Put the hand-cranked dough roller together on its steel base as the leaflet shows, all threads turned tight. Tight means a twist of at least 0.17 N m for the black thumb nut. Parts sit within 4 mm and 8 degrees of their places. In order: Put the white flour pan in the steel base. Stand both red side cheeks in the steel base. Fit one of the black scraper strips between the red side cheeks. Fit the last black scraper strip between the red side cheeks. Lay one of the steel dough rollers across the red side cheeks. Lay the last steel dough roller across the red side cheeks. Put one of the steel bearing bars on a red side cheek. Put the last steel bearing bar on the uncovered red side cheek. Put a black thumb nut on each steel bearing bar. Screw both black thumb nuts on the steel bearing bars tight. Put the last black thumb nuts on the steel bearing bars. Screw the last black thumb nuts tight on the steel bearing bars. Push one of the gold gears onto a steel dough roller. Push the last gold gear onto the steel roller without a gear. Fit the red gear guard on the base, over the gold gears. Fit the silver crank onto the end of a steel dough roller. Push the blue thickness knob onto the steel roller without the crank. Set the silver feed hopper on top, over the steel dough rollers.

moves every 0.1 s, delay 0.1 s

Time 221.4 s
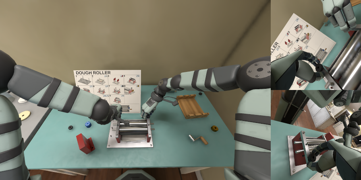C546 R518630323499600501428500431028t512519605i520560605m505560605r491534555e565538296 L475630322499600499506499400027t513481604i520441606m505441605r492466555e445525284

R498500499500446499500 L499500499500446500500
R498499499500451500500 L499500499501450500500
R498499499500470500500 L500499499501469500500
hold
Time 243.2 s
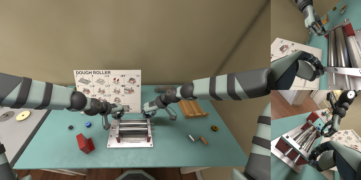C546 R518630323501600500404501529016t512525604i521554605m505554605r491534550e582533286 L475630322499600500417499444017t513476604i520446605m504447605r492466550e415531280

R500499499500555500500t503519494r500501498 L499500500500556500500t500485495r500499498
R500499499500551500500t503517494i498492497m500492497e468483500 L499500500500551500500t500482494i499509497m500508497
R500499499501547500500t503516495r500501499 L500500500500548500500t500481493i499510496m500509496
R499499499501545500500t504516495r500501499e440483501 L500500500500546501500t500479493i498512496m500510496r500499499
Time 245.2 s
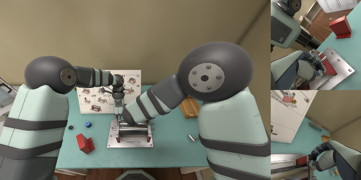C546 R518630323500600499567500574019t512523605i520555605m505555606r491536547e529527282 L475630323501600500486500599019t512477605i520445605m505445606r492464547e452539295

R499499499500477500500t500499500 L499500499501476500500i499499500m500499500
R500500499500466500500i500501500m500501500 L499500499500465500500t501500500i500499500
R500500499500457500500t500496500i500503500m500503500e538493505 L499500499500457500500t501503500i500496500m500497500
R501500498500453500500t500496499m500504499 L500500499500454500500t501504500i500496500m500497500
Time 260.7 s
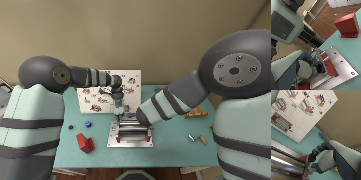C546 R518630323501600499531501595029t512519604i520560605m506560605r492534555e535523281 L476630323501600500478500597000t503456596i521447605m504448604r492466550e449539296

Lt510533508i499490500r500500505
Lt513532507i499496500r500499503
Lt515528504
Lt506507501i500502500
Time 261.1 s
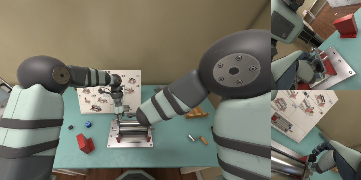C546 R518631323501600499531501595029t512519604i520560605m506560605r492534555e536523280 L475630323501600500477500597038t514490605i520439605m505440605r492466555e450539295

Lt499493500i500501500
Lt496489500
hold
Lt498495500
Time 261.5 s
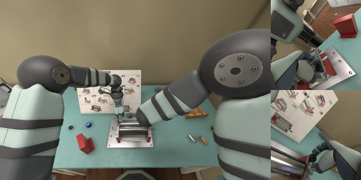C546 R518630323501600499531501595029t512519604i520560605m506560605r492534555e535523280 L475630323500600500477500597031t513484605i520440605m505440605r492466555e449539295

hold
L500500499
hold
hold
hold
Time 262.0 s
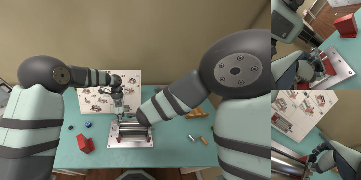C546 R518630323501600499531501595029t512519604i520560605m506560605r492534555e536523280 L476630323500600500476500597029t512481605i520440605m505440605r492466555e449539295

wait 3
L501499499
hold
hold
R500498499t500498500i500501500m500501500 L500498498
R500489499t500495500i500505500m500505500 L500490498t500503500i500497500m500497500
R502481500t500492500i500508500m500508500 L499482499t500507500i500493500m500493500
R511480506t500491500i500508500m500509500 L491480498500495500500t500510500i500491500m500490500
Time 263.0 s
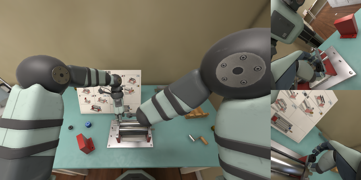C546 R518628323501600499531501595034t512516604i520563605m506563605r492534555e538520277 L476628322500600500476500597031t512482605i520438605m505439605r492466555e449537293

R523486515500499500500i500506500 L479484497500488500500i500493500
R536497527500497500500 L461494497500478500500
R545506535500496500500 L447504497500471500500
R550510538500496500500 L440509496500468500500
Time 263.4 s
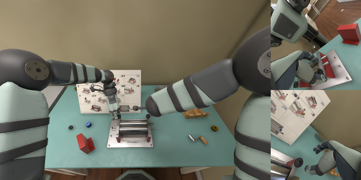C546 R529624331501600499529501596049t512508604i520570605m506570605r492534555e551520281 L464623322500600500456500590048t512491605i520430605m505430605r492466555e435533290

R552510538500496500500 L438509495500467500500e445501482
R553509538500496500500 L439509494501466500500
R553509538501496500500 L439509494501466501500
R552510537501496500500 L440508495500467501500
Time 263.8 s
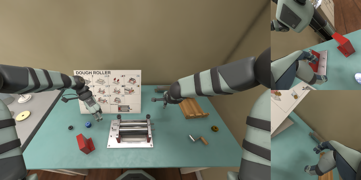C546 R550628348501600498523502597049t512508604i520570605m506570605r492534556e570527286 L439628320500600501419500559049t512491605i520430605m505430605r492466555e413533280

R553510537500496500500 L440508495500467500500
R553510538500496500500 L440509495500467500500
R553510539501496500500 L439509495500467500500
R553510538501497500500 L440509495500467500500
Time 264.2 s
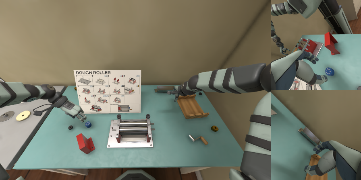C546 R572633364500600498517502598049t512508604i520570605m506570605r492534556e581537290 L414632318500600500401500515049t512491605i520430605m505430605r492466555e396538268

R553510538501497500500 L440508495500466501500
R551509537501496500500 L440508495500467501500
R549509534501496500500 L441508495501468500500e475522471
R540507528 L442509495501468500500e478523473
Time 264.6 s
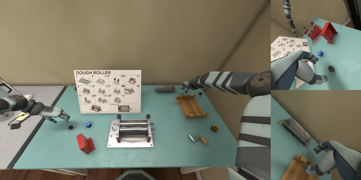C546 R593637380501600498512502599049t512508604i520570605m506570605r492534556e586552296 L388635316499600500406499467049t512491605i520430605m505430605r492466555e385545255

R527504519501499500500 L446508495500470500500e483521478
R514500510501499500500 L457505495500476500500
L471503496500483501500
L486501498500492501500
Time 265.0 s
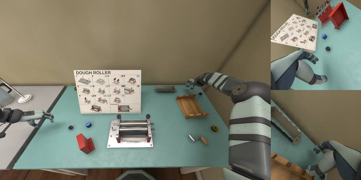C546 R603639387501600498509502600049t512508604i520570605m506570605r492534556e587560299 L368639314500600500425500434049t512491605i520430605m505430605r492466555e380552248

R501500499 L496500499
hold
hold
hold
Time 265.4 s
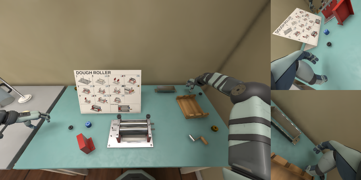C546 R603639387501600499510501600049t512508604i520570605m506570605r492534556e587561299 L366639314499600500428499431049t512491605i520430605m505430605r492466555e379553248

hold
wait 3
L501498499
hold
R501499498
